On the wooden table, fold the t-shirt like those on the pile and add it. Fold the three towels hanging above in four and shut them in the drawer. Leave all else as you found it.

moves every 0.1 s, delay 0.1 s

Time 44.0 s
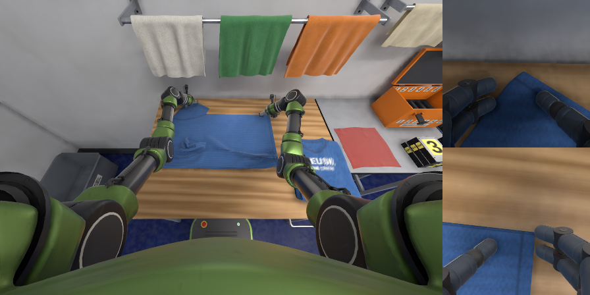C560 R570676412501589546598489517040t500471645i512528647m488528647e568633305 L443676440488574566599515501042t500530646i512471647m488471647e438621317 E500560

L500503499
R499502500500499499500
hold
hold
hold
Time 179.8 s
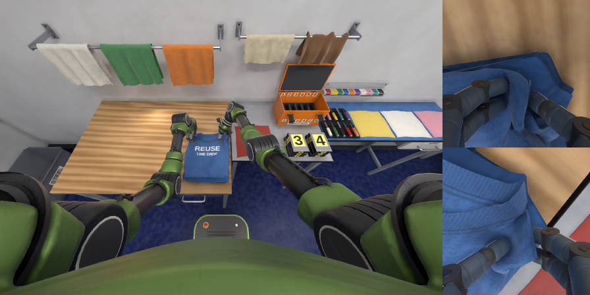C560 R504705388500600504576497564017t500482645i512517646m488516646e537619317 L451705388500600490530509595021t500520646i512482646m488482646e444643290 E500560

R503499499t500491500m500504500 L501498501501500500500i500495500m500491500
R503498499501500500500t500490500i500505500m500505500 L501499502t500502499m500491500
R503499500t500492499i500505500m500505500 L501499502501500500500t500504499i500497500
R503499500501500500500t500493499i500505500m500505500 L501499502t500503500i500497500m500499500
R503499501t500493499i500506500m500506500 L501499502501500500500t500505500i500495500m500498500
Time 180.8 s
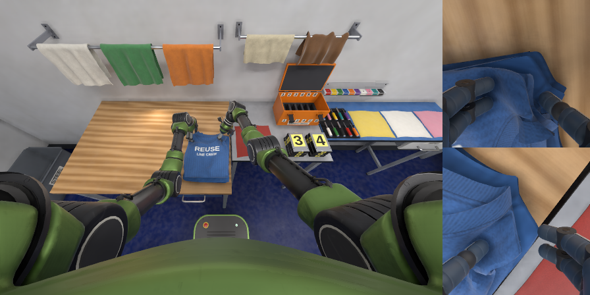C560 R505705390500600507576495564054t500461645i512532647m488532647e538620317 L452705390500600492530507595048t500533645i512468646m488468646e445643291 E500560

R504498503503500500500t500497501i500504500m500504500 L500499504502500500500t500504500i500496500m500496500
R506497507506500500500 L499498509504500500500i500496500m500497500
R508495511509500500500i500503500m500503500 L498496513505500500500t500504500i500496500m500496500
R509495514511500500500 L497495517507500500500
R509494515511500500500i500503500m500502500 L497494519507501500500i500497500m500497500
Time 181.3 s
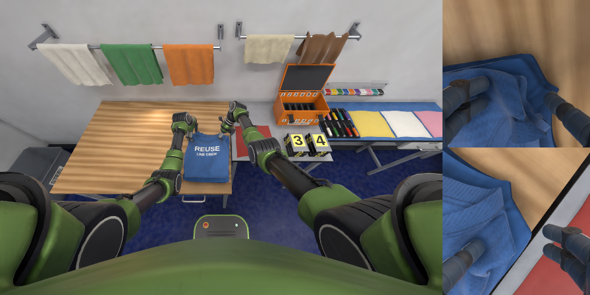C560 R507704392500599512576492564062t500457646i512536647m488536647e539622315 L452705393500600495530504595059t500539645i512463646m488462646e445642292 E500560

R509494516511500500500t500501500i500502500m500502500 L496494520507501500500
R508493516510500500500i500502500m500502500 L495494520507502500500t500501500
R508493516510500500500 L494493519507502500500t500501500
R507490515510500500500t500502500 L494492517508502500500t500501500
R506487511509501500500 L494487513507502500500
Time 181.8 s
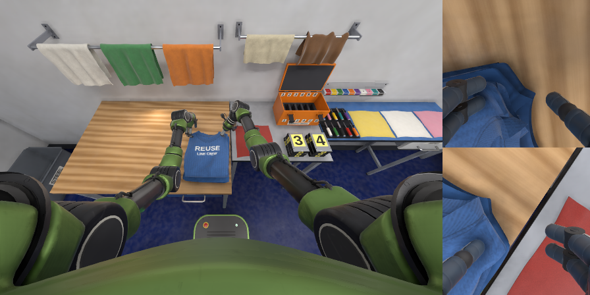C560 R510702399500597526576484562065t500457646i512539647m488539647e541626313 L450703401500600504532496595064t500541645i512460646m488460646e444640295 E500560

R504482505507501500500 L494483507506503500500
R503480501 L495479502505503500500
R502478499502501500500 L496478499
R501478497501502500500 L497477498
R501477497500502501500 L497477497502501500500
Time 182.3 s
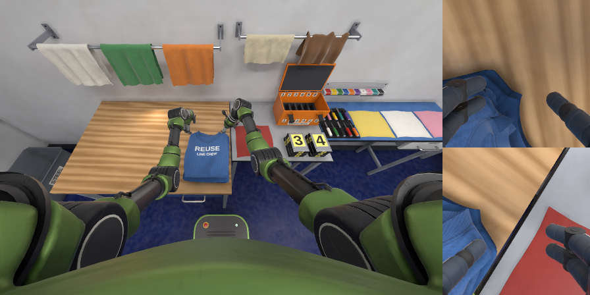C560 R512696402500594534577478560064t500459646i512539647m488539647e542629309 L448697405500599512535489593064t500541645i512460646m488460646e443640295 E500560

R501477496 L498477497
R501478495 L498478496501502501500
R501481495 L499480496
R500485495500501500500 L499484496
R500489497
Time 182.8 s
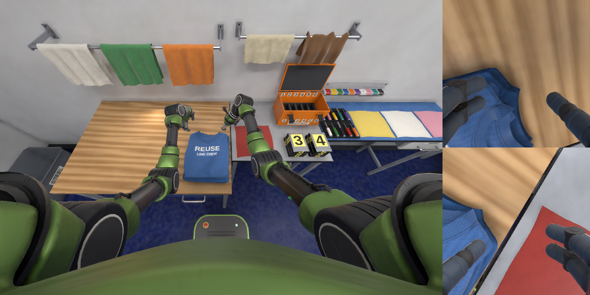C560 R512688401500594534578479559063t500459646i512539647m488539647e542631307 L447688404500599514537487592064t500541645i512460646m488460646e442641293 E500560

hold
hold
L500498499
hold
L500498499501500500500
hold
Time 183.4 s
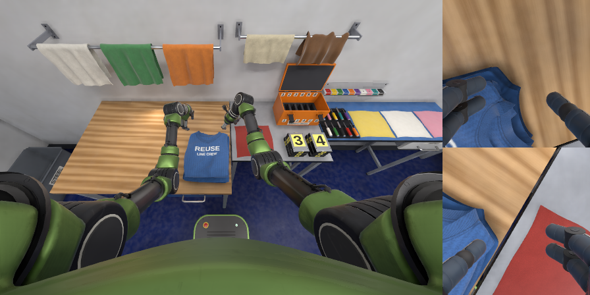C560 R512686401500594534579479558063t500459646i512539647m488539647e542631307 L446686404500599513537488592064t500541645i512460646m488460646e442641293 E500560

hold
B500501500
B500507500
B500519500
B501533499
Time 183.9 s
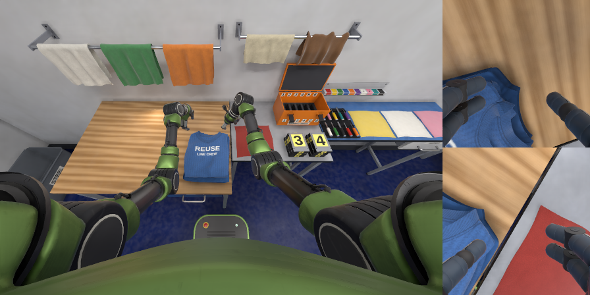C560 R511686401500594534579479558063t500459646i512539647m488539647e541631307 L446686404500599514537487592064t500541645i512460646m488460646e441642293 E500560

R495499498 L495501499500500499500 B501545499
B501554499
L496500499 B501559500
B501560499
B501556499
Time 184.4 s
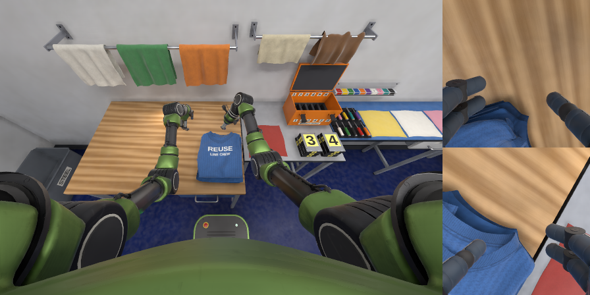C560 R511686401500594534579479558064t500459646i512539647m488539647e542631307 L446686404500599514537487592064t500541645i512460646m488460646e442641293 E500560

B501549499
B501540500
B501528500
B500514500
hold
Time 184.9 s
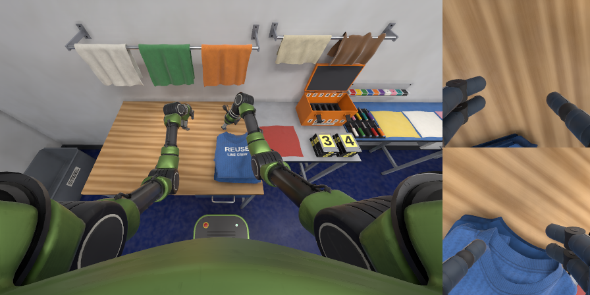C560 R513686401501594534579479558064t500459646i512539647m488539647e544632307 L448686404501599514537487592064t500541645i512460646m488460646e444642293 E500560

hold
hold
hold
hold
hold
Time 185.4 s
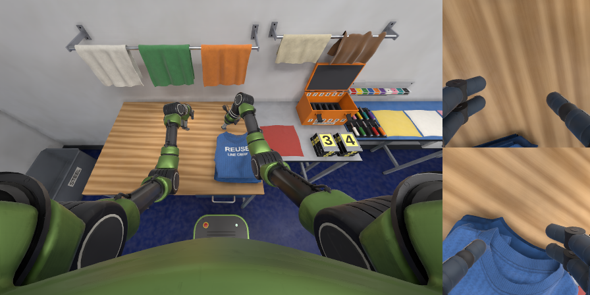C560 R511686401500594534579479558064t500459646i512539647m488539647e541632307 L446686404500599514537487592064t500541645i512460646m488460646e441642293 E500560

hold
hold
hold
R501500499 L501500499
R500505499e500504502 L500506499e500505502
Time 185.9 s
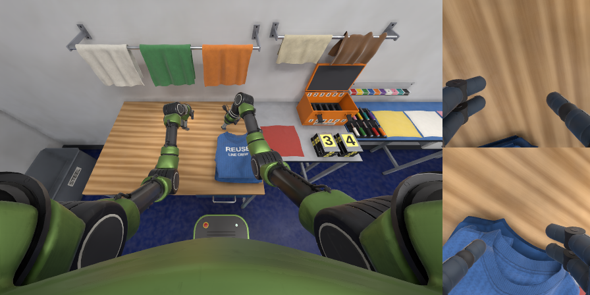C560 R512686401500594534579479558064t500459646i512539647m488539647e542632307 L446686404500599514537487592064t500541645i512460646m488460646e442642293 E500560

R500513499e500512502 L500513499e500513502
R500520499e500520502 L500520499e500520502
R500521499e500521502 L500521499e500522502
R501516499e500515502 L501515499e500516502
hold
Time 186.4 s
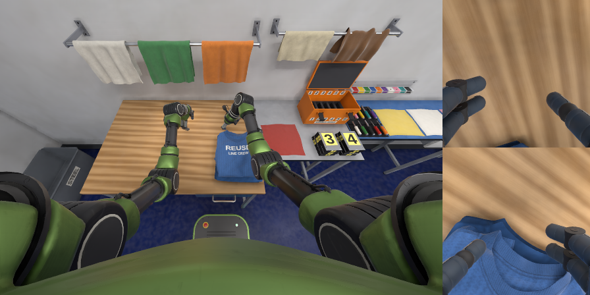C560 R512686401500594534579479558064t500459646i512539647m488539647e542632307 L446686404500599514537487592064t500541645i512460646m488460646e442642293 E500560

hold
R500500498
hold
L500500499
hold
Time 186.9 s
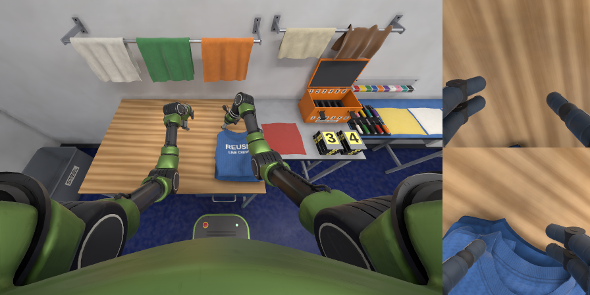C560 R512686401500594534579479558064t500459646i512539647m488539647e542632307 L446686404500599514537487592064t500541645i512460646m488460646e442642293 E500560

hold
R502498499501499500500 L501498498501502501500
R503495498502499499500 L503495497502506502500
R506493497504498498500 L506492495504512504500
R508490496506497498500 L509489494505517506500
R509489496508495497500 L511488493506520508500
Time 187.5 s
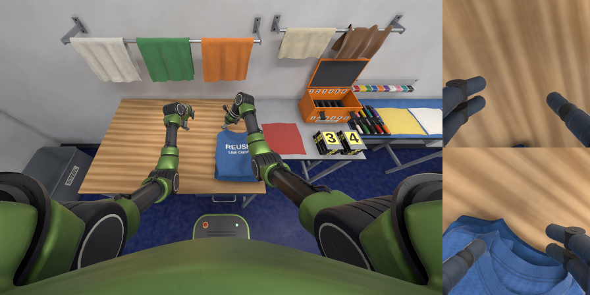C560 R513684401501593536578477558064t500459646i512539647m488539647e543632306 L447685403499599517544486589064t500541645i512460646m488460646e442642292 E500560

R510487496508495497500 L512487493507522508500
R510487496509495497500 L512487493507523508500
R510487496508495497500 L512486494507524508500
R509487497509495497500 L511486494507524509500
R509487497508495497500 L511487494507524509500
